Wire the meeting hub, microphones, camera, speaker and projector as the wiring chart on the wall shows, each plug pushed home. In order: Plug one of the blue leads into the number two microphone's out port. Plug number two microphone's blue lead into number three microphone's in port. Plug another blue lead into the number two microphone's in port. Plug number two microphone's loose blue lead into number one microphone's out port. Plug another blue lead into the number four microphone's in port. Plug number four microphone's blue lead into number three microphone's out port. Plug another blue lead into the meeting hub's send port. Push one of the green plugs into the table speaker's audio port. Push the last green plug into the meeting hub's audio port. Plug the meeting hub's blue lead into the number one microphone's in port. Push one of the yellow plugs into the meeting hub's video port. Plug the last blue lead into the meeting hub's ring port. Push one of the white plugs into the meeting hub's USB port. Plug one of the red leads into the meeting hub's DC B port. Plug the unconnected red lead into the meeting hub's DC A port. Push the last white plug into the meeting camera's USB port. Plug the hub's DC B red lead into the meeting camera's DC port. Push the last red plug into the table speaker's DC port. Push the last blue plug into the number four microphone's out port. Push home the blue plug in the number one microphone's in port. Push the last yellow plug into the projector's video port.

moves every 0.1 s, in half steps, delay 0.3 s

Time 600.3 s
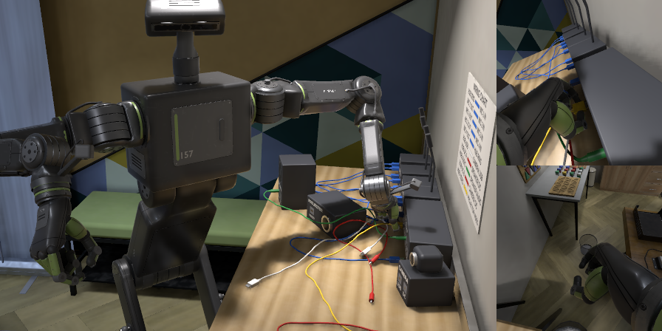C520 R434628461555584501467523408008t518531606i518564608m506544574r490540566l479539560e352598523 L610693633534594503484509402008t517470607i518439610m506455563r490457556l478458551e583600659

hold
hold
L506498500504500498500
L507496498510500498500
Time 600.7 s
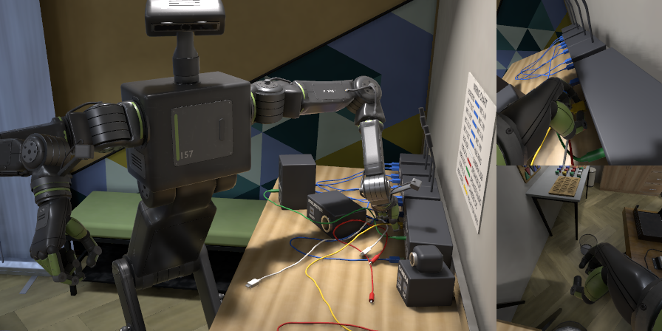C520 R434628461555584501467523408008t518531606i518564608m506544574r490540566l479539560e351598523 L610693633534594503484509402007t516469607i518439610m506455563r490457556l478458551e583600659

L506498500513500498500
L507500501514500496500
L507500501511500496500e506512481
L506502502
